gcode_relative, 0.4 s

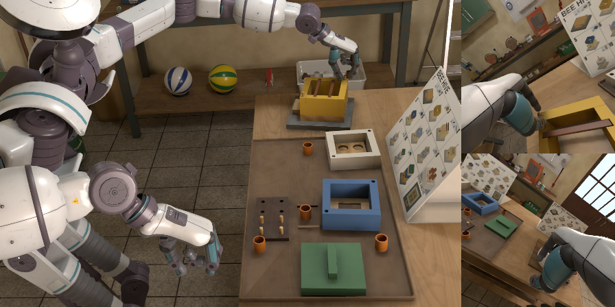R 396 -499 280, -1 0 -100, 99 -13 -1, 21, tips 21 29 153, 23 86 155, 9 55 93. L 906 503 139, 5 -1 -100, -100 5 -5, 5, tips 22 -40 152, 24 -75 154, 9 -56 79. Base. Camera 516 -1236 1054, -3 82 -57, 99 -4 -10

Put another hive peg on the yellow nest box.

T1 G91 G1 X0.0 Y0.0 Z0.0 A0.0 B0.0 C0.0 S20.6
T2 G91 G1 X-0.9 Y-6.0 Z29.0 A0.0 B0.0 C0.0 S9.5
T2 M100 (thumb) -0.1 -1.2 0.6
T2 M100 (index) 0.2 -1.9 0.9
T2 M100 (middle) 0.0 0.1 2.0
